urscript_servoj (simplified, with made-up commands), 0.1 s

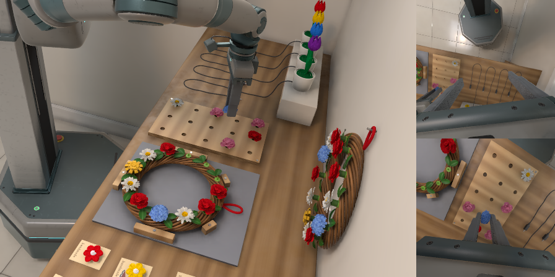R joints -52 132 42 112 -73 66 -131, 555 -331 91, 0 0 -100, 0 100 0, 26. L joints 122 16 -85 107 -57 93 -87, 441 -11 313, 0 0 -100, 0 100 0, 128. Torso joints 585. Camera 346 -1194 728, 14 75 -65, 99 -8 12
right: servoj([-0.9097, 2.2995, 0.7378, 1.9465, -1.2672, 1.1496, -2.2815])
right: rq_move(203)
left: servoj([2.1225, 0.2803, -1.4922, 1.8662, -0.9964, 1.6266, -1.5176])
left: rq_move(0)
set_torso([0.585])

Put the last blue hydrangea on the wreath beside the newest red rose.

right: servoj([-0.8157, 2.1457, 0.6658, 2.0301, -1.3175, 1.2058, -2.3333])
right: rq_move(208)
